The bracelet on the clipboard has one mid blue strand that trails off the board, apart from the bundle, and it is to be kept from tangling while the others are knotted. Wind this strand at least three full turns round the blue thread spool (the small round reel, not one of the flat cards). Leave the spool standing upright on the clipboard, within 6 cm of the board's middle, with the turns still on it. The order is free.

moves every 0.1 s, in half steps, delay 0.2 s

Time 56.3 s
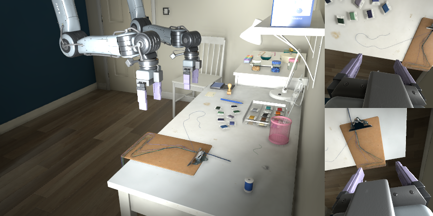C523 R485593478500600500456500410094e409545527 L529606562500600500456500410094e468544629

hold
B502499497
B506498487
B511496475
B517493463
B522491452
B526489443
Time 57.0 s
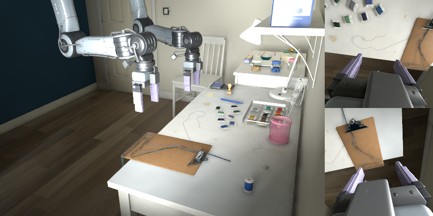C523 R480593470500600500449500414094e407545524 L529606551500600500449500414094e473544621

B529488436
B532487430
B533486426
B534485425
B533485426
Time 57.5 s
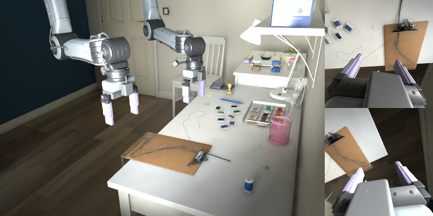C523 R458593444500600500429500429094e401545515 L526606510500600500429500429094e489544592

B532486429
B530488434
B527489441
B523490450
B518492459
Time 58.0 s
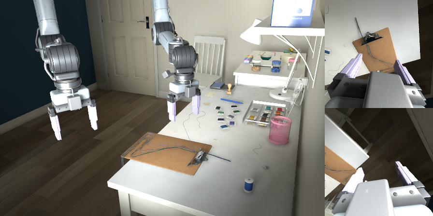C523 R426593422500600500412500452094e392545506 L510606466500600500412500452094e498544558

B513495470
B508498483
hold
hold
hold
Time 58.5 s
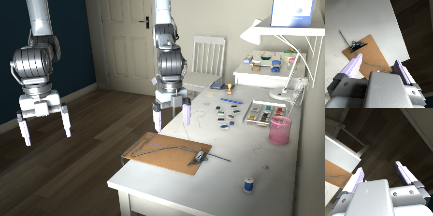C523 R416593418500600500409500459094e389545504 L504606455500600500409500459094e499544545

hold
hold
hold
R500502500 L500502500
R500510500e500510500 L500510500e500510500
R500526500e500526500 L500526500e500526500
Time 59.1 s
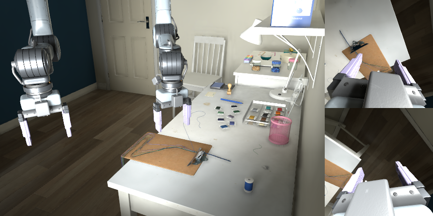C523 R416593418500600500409500459094e388545504 L504606456500600500409500459094e498544546

R500540500e500538500 L500540500e500538500
R500548500e500542500 L500548500e500542500
R500550500e500542500 L500550500e500542500
R500544500e500540500 L500544500e500540500
R500540500e500540500 L500540500e500540500
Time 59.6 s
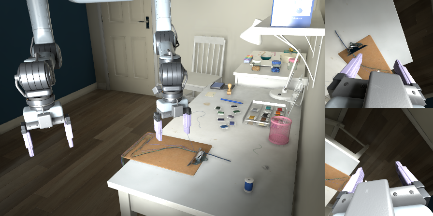C523 R416605418500600500409500459094e388555504 L504617455500600500409500459094e498553546

R500538500e500540500 L500540500e500540500
R500538500e500540500 L500538500e500540500
R500538500e500540500 L500538500e500540500
R500534500e500540500 L500534500e500540500
R500524500e500538500 L500524500e501538502
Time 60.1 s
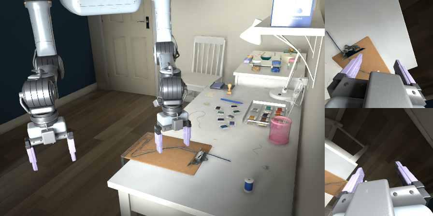C523 R416616418500600500409500459094e388566504 L504628455500600500409500459094e498564545

hold
hold
hold
hold
hold
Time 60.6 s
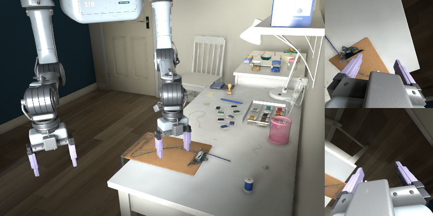C523 R416619418500600500409500459094e388571504 L504631455500600500409500459094e499569546

L519498493493500498460
L540494487486500493460
L563490481478500489460
L576490475472500489500
L585492471470500487468
L591494469467500486500
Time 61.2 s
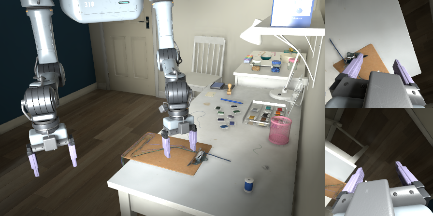C523 R416619418500600500409500459094e389571504 L514629452506599487409500459075e504570550

L595498468465500485500
L595502468465498485500
L593506469465498485500
L591510469467500484500
L586514475469500486500
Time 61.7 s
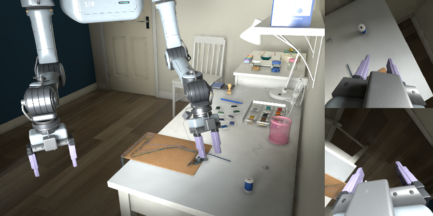C523 R416619418500600500409500459094e389571504 L540629444519589458409500458050e514569556

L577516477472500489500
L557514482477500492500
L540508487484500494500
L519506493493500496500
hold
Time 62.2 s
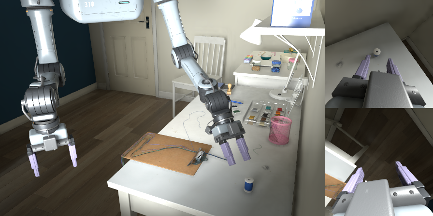C523 R416619418500600500409500459094e389571504 L561632438529572437409500458050e520568556

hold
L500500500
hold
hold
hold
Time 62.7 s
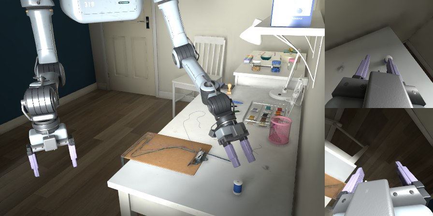C523 R416619418500600500409500459094e388571504 L561633437530571436409500458050e520568556

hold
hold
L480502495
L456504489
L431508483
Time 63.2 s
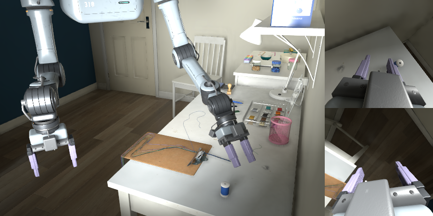C523 R416619418500600500409500459094e388571504 L560633437530571436409500458050e520568556

L421514478
L433528468
L458542458
L487542458
L504534468
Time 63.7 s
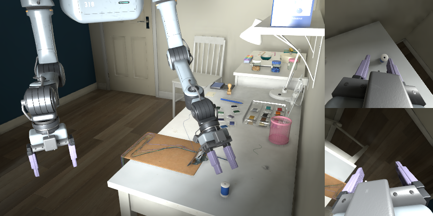C523 R416619418500600500409500459094e388571504 L544638430530571436409500458050e512568547

L511526480
L508520485
L504512491
hold
L501500502
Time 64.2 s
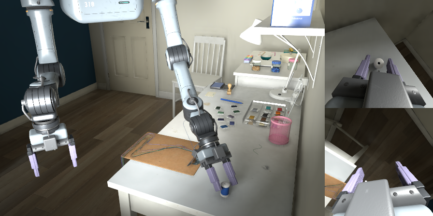C523 R416619418500600500409500459094e388571504 L545646423530571436409500458050e512565537

L501500502500500500460
L501500502500500500460
L500500500500500500460
hold
L500500500500500500463
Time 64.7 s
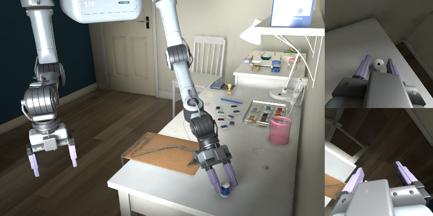C523 R416619418500600500409500459094e388571504 L545646423530571436409500458038e512565537

L500500500
L501496502
L498480507
L495462512
L493450514
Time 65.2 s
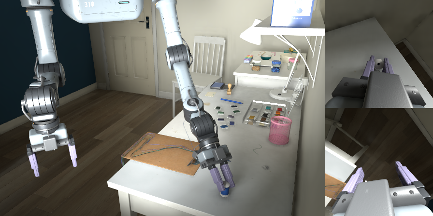C523 R416619418500600500409500459094e389571504 L545645423530571436409500458027e512566539

L493450514
L496470509
hold
L499498498
hold
